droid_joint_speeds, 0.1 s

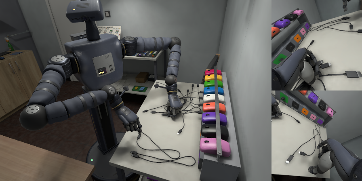R joints 77 40 -97 131 -144 79 -97, 432 -70 82, 0 0 -100, 97 25 0, 50, tips 15 2 124, 15 91 125, 6 43 74, -10 40 66, -21 39 59. L joints 78 70 -115 120 -144 26 -119, 436 215 -2, -5 -21 -98, -92 39 -4, 3, tips 18 -34 105, 18 -59 109, 6 -44 65, -10 -40 58, -21 -41 53. Torso joints 689. Base. Camera 947 -409 672, -69 51 -51, 63 77 -8

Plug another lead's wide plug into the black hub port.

[0.00, 0.00, 0.00, 0.02, -0.01, 0.02, 0.01, 0.48, 0.000, 0.000, 0.000, 0.000, 0.000, 0.000, 0.000, 0.000, 0.000, 0.000, 0.000, 0.000, 0.000, 0.000, 0.000, -0.10, 0.00, 0.31, 0.24, -0.23, 0.48, 0.53, 1.00, -0.001, -0.010, 0.000, 0.000, 0.000, 0.000, 0.000, 0.000, 0.000, -0.004, -0.008, -0.010, -0.002, -0.006, -0.010, 0.000, 0.000, 0.000, 0.00]
